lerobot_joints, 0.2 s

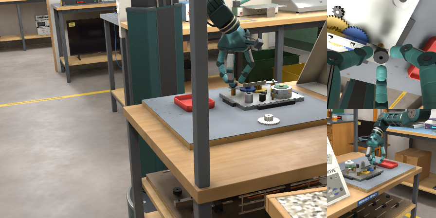R joints 49 22 63 39 -91 81, 395 -259 81, -1 0 -100, -65 -76 1, 31, tips 0 -24 152, 21 12 153, -21 12 153. Torso joints 823. Base. Camera 1034 -1368 411, -61 73 -31, 78 63 -5
{"j1.pos": 49.0, "j2.pos": 21.6, "j3.pos": 62.9, "j4.pos": 39.0, "j5.pos": -91.4, "j6.pos": 80.6, "grip.pos": 21, "thumb_x.pos": 0.0, "thumb_y.pos": -23.9, "thumb_z.pos": 152.1, "index_x.pos": 20.8, "index_y.pos": 12.0, "index_z.pos": 152.6, "middle_x.pos": -21.0, "middle_y.pos": 12.1, "middle_z.pos": 152.6, "t1.pos": 822.8, "forward.pos": 0.0, "left.pos": 0.0, "turn_left.pos": 0.0}

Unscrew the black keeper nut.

{"j1.pos": 48.7, "j2.pos": 14.0, "j3.pos": 74.3, "j4.pos": 38.3, "j5.pos": -75.4, "j6.pos": 104.9, "grip.pos": 21, "thumb_x.pos": 0.0, "thumb_y.pos": -23.9, "thumb_z.pos": 152.1, "index_x.pos": 21.1, "index_y.pos": 11.6, "index_z.pos": 152.7, "middle_x.pos": -20.7, "middle_y.pos": 12.4, "middle_z.pos": 152.6, "t1.pos": 822.8, "forward.pos": 0.0, "left.pos": 0.0, "turn_left.pos": 0.0}
